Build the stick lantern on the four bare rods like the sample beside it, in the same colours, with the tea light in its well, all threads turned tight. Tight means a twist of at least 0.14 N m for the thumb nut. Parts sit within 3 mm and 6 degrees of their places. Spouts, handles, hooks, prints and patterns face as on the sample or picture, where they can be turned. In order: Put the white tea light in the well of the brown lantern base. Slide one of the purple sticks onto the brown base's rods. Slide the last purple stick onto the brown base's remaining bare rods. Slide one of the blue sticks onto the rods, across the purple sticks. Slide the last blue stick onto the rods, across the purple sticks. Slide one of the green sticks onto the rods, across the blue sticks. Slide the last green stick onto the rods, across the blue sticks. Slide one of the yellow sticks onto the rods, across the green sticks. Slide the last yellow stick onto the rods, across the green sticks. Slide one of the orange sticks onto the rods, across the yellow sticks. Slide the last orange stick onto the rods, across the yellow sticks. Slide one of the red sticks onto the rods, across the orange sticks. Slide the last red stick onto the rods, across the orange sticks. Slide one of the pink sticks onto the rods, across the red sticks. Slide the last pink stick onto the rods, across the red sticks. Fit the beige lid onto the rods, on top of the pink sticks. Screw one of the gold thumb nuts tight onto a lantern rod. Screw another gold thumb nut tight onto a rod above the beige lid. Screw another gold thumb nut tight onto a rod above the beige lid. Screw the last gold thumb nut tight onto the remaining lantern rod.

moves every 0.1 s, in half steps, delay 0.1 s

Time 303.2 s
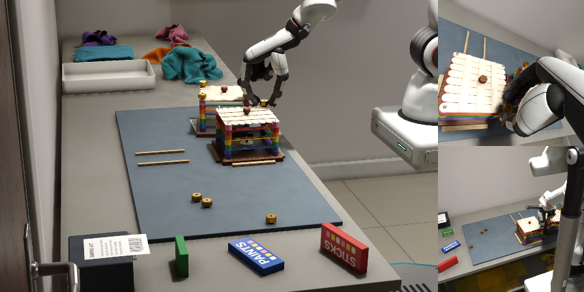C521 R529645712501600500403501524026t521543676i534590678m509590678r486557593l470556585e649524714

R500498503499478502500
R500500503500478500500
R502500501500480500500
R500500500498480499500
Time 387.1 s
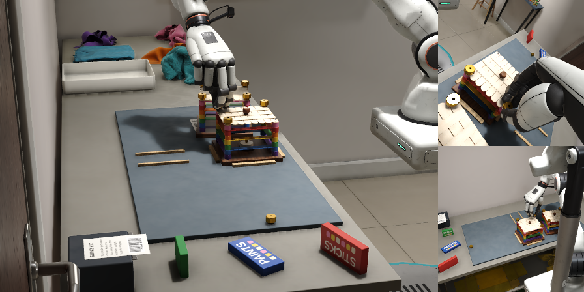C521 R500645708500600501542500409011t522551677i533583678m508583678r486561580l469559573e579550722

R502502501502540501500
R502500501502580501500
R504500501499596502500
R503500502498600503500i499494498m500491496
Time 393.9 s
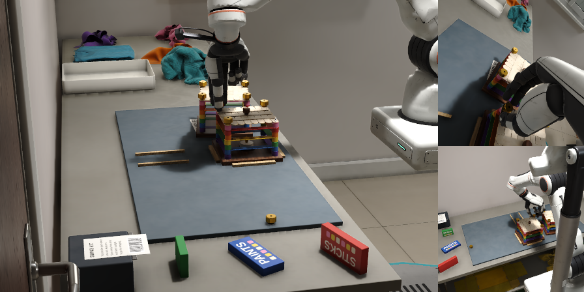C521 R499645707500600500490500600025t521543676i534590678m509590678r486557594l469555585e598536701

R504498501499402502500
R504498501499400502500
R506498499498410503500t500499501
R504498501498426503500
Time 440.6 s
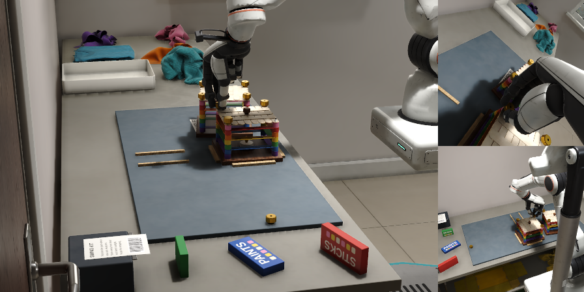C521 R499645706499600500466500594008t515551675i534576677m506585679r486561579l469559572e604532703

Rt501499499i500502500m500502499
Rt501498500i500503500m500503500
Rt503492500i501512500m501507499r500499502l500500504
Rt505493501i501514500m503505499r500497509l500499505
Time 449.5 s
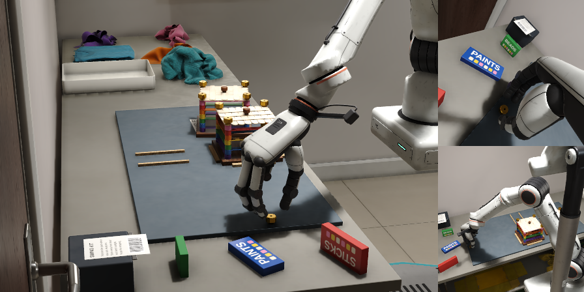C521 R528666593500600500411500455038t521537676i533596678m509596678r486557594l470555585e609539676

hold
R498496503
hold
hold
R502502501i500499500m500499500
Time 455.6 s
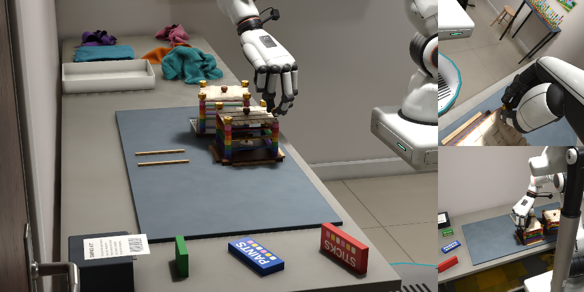C521 R535642683500600500559500419013t522548677i534581678m509583678r486561579l469560572e604532712

R504506501
R502506501
R502508501
R502508501
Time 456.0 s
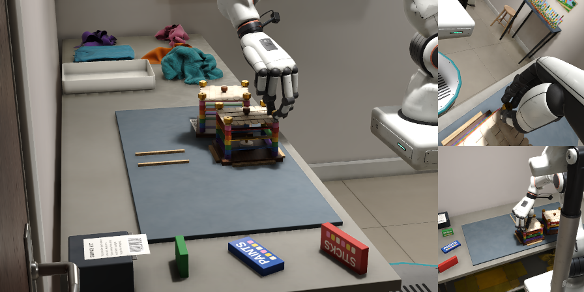C521 R535643683500600500559500419013t522548677i534581678m509583678r486561579l469560572e604532712

R502506501
R502502501
Rt503516496
Rt503518495i498490497m500492496
Rt503520494i498489497m500491496
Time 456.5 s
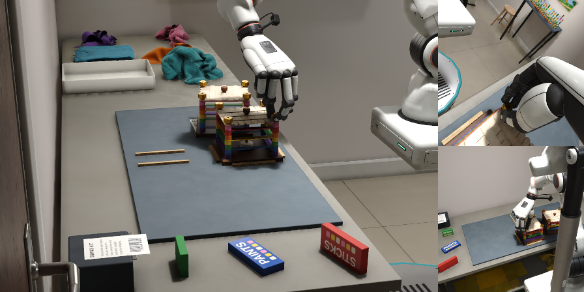C521 R535645683500600500559500419012t522548677i534581678m509583678r486561579l469560572e603532712

R502502501500508500500
R502500501500546500500t503519494m499491496
R502500501499588502500i498490496
R503500502499608502500
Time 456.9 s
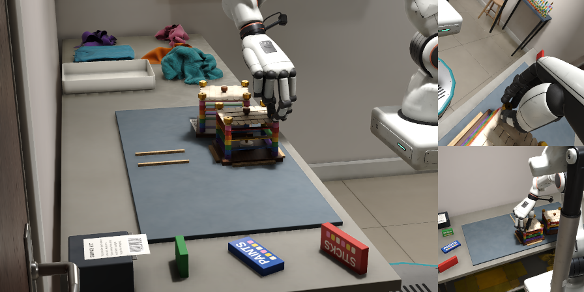C521 R535645683501600501539500408012t521549677i534581678m509582677r486561579l469560572e606531713

R504500501499612502500
R503500500500606503500
R503500500499598504500
R503500500499588504500
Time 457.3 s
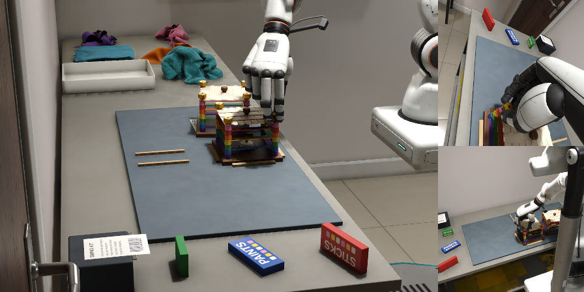C521 R536645683501600501461501408011t521549677i534580678m508582677r486561579l469560572e627525714

R503500500500576503500
R503500500500564503500
R503500500502552504500
R502500501502542504500
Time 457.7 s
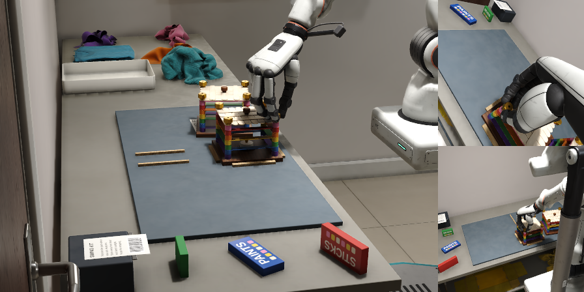C521 R536645683501600500420500440011t521549677i534581678m508582677r486561579l469560572e644524714

R502500501500536503500
R502500501500530500500
R502500501502524501500
R502500501502522501500
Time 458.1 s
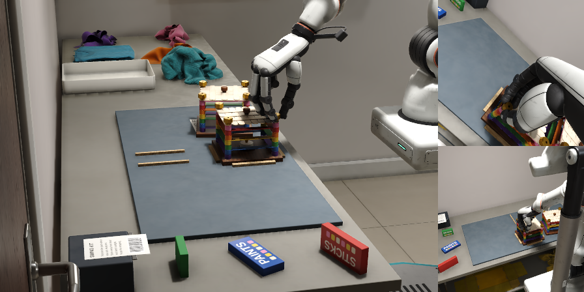C521 R536645683500600500407500463011t521549677i534581678m508582677r486561579l469560572e650524715

R500500500500522500500
R500500500500520500500
R502500501500520500500
R502500501500520500500
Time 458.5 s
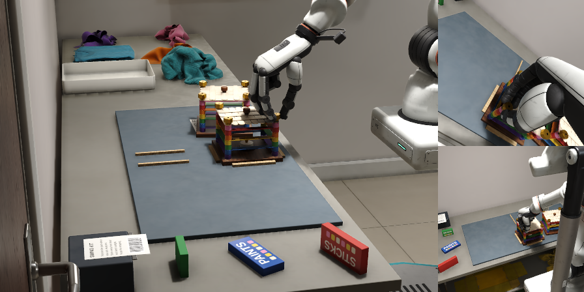C521 R536644683500600500403500478011t521549677i534581678m508582677r486561579l469560572e651524716

R500500500500522500500t505518495m500493497
R500500500501526498500
R502500501501530498500
R500500500502536501500
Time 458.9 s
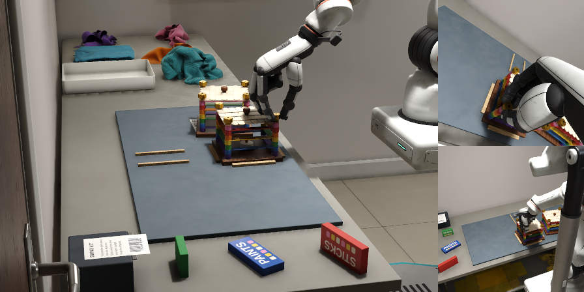C521 R536644682500600500400500495011t521549677i534581678m509582677r486561579l469560572e651524717

R500500500502544501500
R500500500500562500500
R500500500501578498500
R498500499501590498500
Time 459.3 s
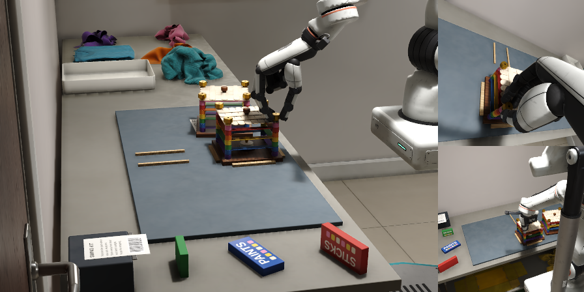C521 R536644682499600499406500534011t521549677i534581678m509582677r486561579l469560572e648524716

R498500499501598498500
R499500502501604498500
R499502502501610498500
R499502502501614496500
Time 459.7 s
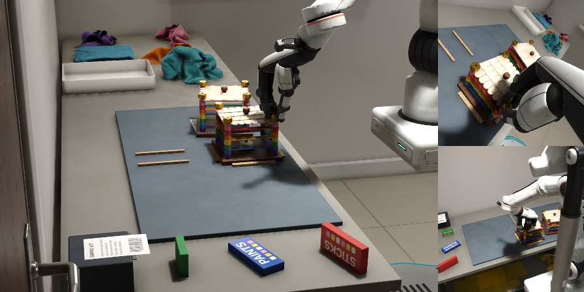C521 R535644682498600500453500588011t521549677i534581678m509582677r486561579l469560572e631524707

R500502500501616496500
R500502500500614497500
R500502503498614496500
R500500503497614498500
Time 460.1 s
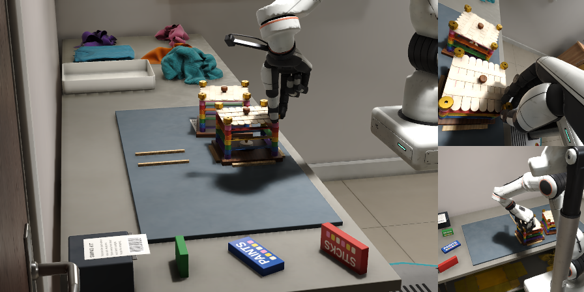C521 R535645682498600501536500593011t521549677i534581678m509582677r486561579l469560572e611531695

R500500503497614498500
R500500503497614498500t506518494i497489496
R500500503497614498500
R502500504496614499500
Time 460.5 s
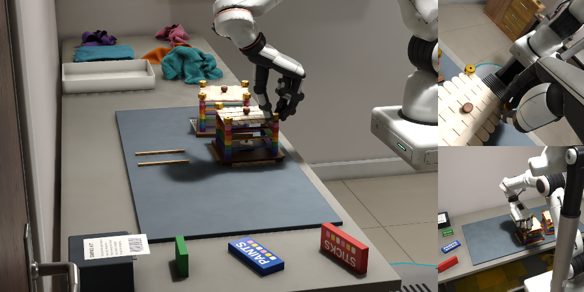C521 R535645683499600502594500534011t521549677i534581678m509582677r486561579l469560572e596538696

R503500502494610501500
R502500501494580501500
R502498501496534499500
hold
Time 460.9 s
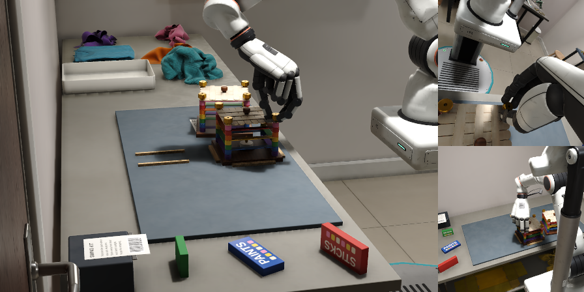C521 R535645683500600502595500469011t522549677i534581678m509582677r486561579l469560572e594537705

hold
Rt504517495
Rt504513496i498491497m500496498
R501500498
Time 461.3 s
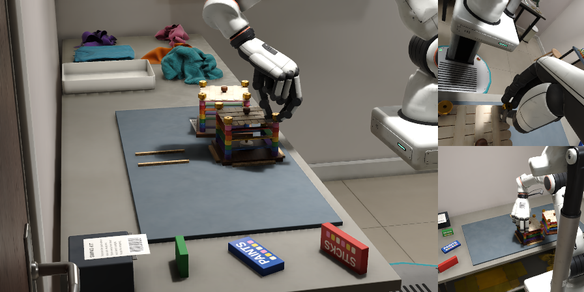C521 R535645683500600500595500468011t522549677i534581678m509582677r486561579l469560572e594537705

Rm500496499
hold
Rt503516496i498490497m500495499
Rt503517495i497489496m500494497
Rt503518495i497488496
hold
Rt503517495i498489496
R502500501499498502500t501507498i499495498m500498499
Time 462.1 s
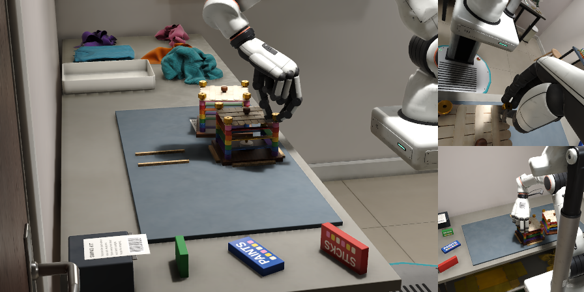C521 R535645683500600500595500468012t522549677i534581678m509582677r486561579l469560572e594537705

R502500501499494502500t500499500i500501500m500501500
R502500501500492500500
R500500500500490500500t500498500i500502500m500502500
R500500500500488500500t500498500i500502500m500502500
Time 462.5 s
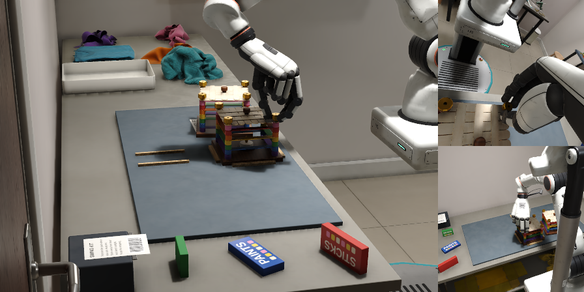C521 R535645683500600500596500473015t522547677i534583678m509583677r486561579l469560572e594537705

R502500501500484500500t500496500i499504500m500504500
R502500501500454500500t500496500i499507500m500507501r500498506l501498505
R502498501500416500500r500498505l500498504
R502498497500394500500t499498500i500503500m500503501r500497509l501497508
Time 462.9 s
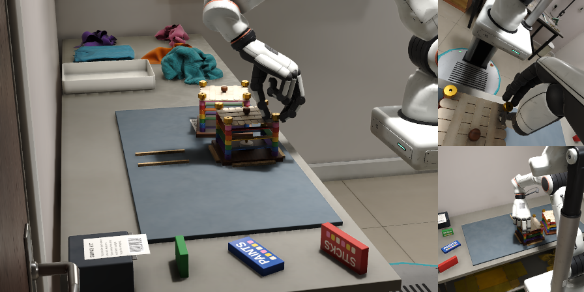C521 R535645683500600499600500499024t522543677i533589678m509589678r486560582l469559574e594538703

R502498497503388500500r500500506l500499503
R501498498503388500500t499501500i500499500m500499500r500500505l502497505
R500498500502388501500r500500503l501498504
R502498501502386501500r500500503
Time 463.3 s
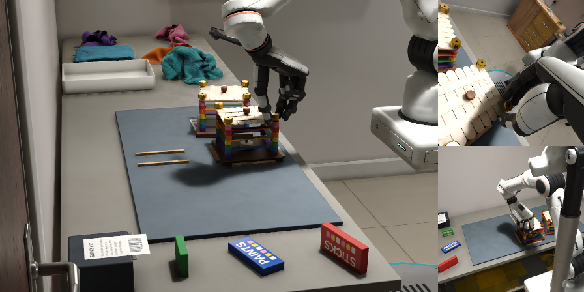C521 R535645682501600499568500573027t521542677i533591678m509590678r486559590l470555581e599536695

R500496500503386502500i501497499r500499502l500500502
R493498500502386504500i501495499r500499502l500501502
R487502498500384503500i502493499
R487504498499384502500i502493499r500499501
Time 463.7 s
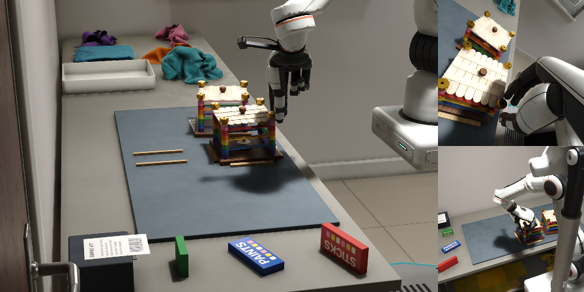C521 R537644683501600501492499600027t521543677i531593679m509590678r486558593l469555584e616529697

R492502497498384503500i502494499
R496500495496388502500i503496499
R498500493496394502500
R496500495499406502500i504504501
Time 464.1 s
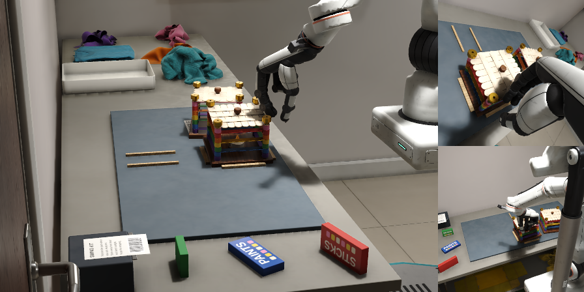C521 R536644683501600501422500562021t521543677i532581676m509590678r486557594l469556585e636524710

R500502497499422502500i504509503
R501500498497436500500i501505501m500501500
R503500500496446502500i501506502
R500502500496456502500i500506502
